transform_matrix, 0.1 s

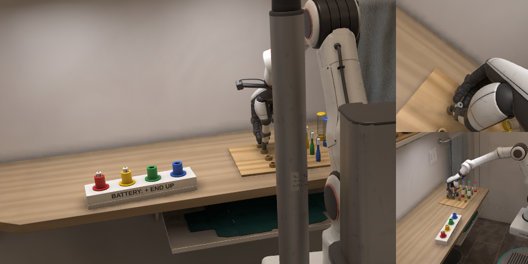R 723 90 62, 0 0 -100, 100 9 0, 7, tips 22 53 175, 33 81 177, 9 82 177, -14 58 92, -30 56 83. Camera -913 320 639, 95 -2 -31, -4 -100 -8
matrix: -0.093 0.996 -0.004 0.723 0.996 0.093 0.002 0.090 0.002 -0.004 -1.000 0.062; gripper: 0.007; thumb: 0.022 0.053 0.175; index: 0.033 0.081 0.177; middle: 0.009 0.082 0.177; ring: -0.014 0.058 0.092; little: -0.030 0.056 0.083

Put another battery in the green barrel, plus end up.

gripper: 0.000; thumb: 0.022 0.058 0.175; index: 0.033 0.079 0.177; middle: 0.009 0.080 0.176; ring: -0.014 0.058 0.088; little: -0.029 0.057 0.079
